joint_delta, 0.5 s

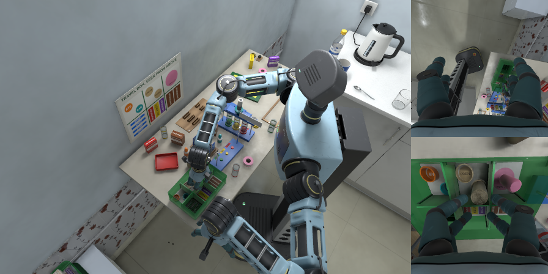R joints 86 -5 -105 75 -89 75 21, 415 102 75, -2 0 -100, -51 -86 1, 37, tips 19 -27 131, 19 27 131, -19 22 130, -19 -23 131. L joints 117 96 -88 122 -75 115 10, 322 400 319, 0 -1 -100, 94 -34 0, 112, tips 19 66 131, 19 -66 131, -19 -66 131, -19 66 131. Torso joints 819. Base. Camera 335 632 1190, 6 -57 -82, -99 -13 1

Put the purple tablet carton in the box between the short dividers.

R517506513513510514503499t500501500i500500500m500504501r500497500 B500500500
